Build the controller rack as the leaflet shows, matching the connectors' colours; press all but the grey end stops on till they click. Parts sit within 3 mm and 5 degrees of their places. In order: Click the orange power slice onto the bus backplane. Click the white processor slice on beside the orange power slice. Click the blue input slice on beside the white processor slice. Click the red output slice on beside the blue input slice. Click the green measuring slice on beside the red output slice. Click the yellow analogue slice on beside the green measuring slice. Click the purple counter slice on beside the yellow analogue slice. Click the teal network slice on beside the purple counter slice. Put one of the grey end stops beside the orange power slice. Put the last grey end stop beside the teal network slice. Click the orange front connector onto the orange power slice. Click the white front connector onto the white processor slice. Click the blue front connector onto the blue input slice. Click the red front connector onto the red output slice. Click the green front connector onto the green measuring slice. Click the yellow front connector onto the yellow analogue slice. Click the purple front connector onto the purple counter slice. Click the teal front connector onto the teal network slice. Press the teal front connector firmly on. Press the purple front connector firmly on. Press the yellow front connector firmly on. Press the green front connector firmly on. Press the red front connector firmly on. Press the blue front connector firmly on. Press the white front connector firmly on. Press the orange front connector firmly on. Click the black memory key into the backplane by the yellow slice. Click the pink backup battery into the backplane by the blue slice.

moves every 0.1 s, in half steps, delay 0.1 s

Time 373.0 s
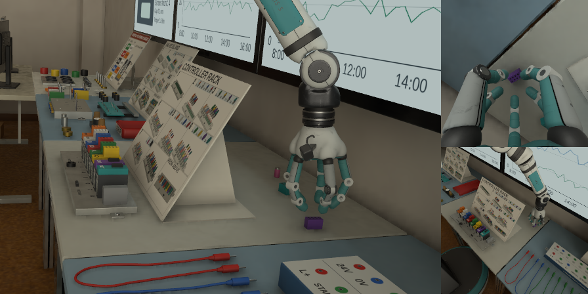C514 R554583492510599498475505597046t500469646i529491646m518525646r482525647l471491646e477448509

hold
R500512498500500504500
R500526496502500506500
R498530498
R498524498
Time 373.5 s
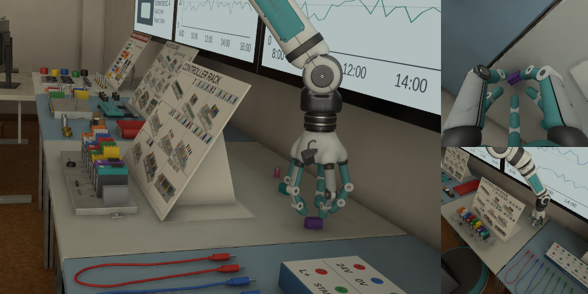C514 R554586491507600498475503597046t500469646i529491646m518525646r482525647l471491646e475455509

R498518500
R498510500
hold
hold
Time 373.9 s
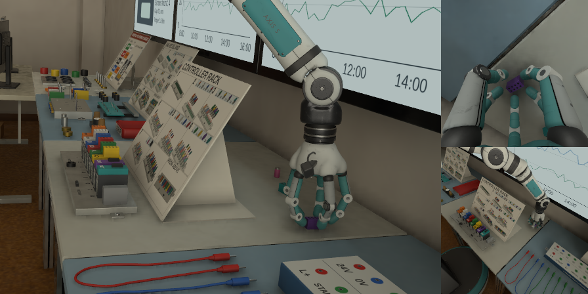C514 R554591491507600499475503597046t500469646i529491646m518525646r482525647l471491646e472463509

Rt500501500i499500500m499499500r501498500l501500500
Rt500505500i496501500m497496500r503496500l504501500
Rr503496500
Rt500505500i496501500m497496500r503496500l504502500
Rt500505500i496501500m497496500r503496500l504502500
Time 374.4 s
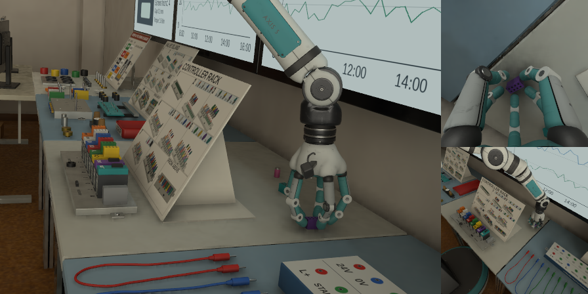C514 R554591491507600499475503597039t500473646i526491646m516522646r484522647l474491646e472463509

Rt500504500i496501500m497496500r503496500l504502500
Rt500505500i496502500m497496500r503495500l505501500
Rt500505500i496502500m497496500r503495500l505501500
Rt500505500i501500500m497496500r503495500l500499500
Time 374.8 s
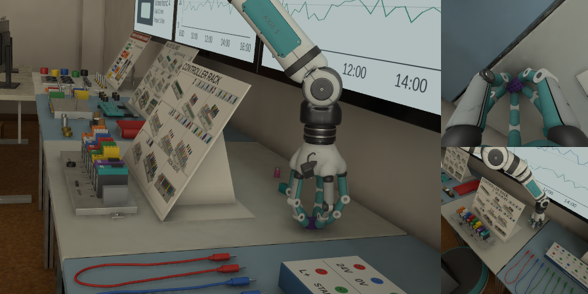C514 R554591491507600499475503597028t500478646i523492647m513518647r487518647l477493647e472463509

Rt500505500i500499499m497496500r503495499
R496500502t500505500m497496500r501499499
Rt500505500m497495499l500500499
Rt500501499i498501499m499498499r502498499l503501499
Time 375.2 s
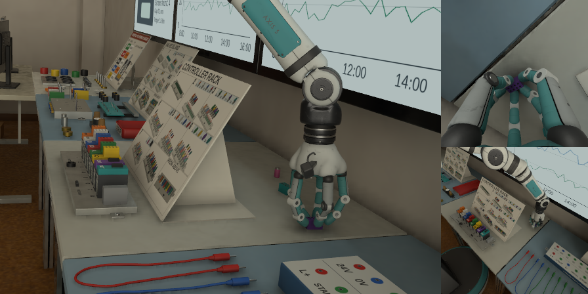C514 R554591491507600499475503597018t500484647i524492647m510514647r490514647l477492647e472463509

Rt500507495i488505494m493490492r508489493l514505493
R498498500t500515490i478508488m487481485r514480486l524508487
Rt500520486i472510482m483476479r517477480l529509481
Rt500519487i473509483m485478481r515478482l528509482
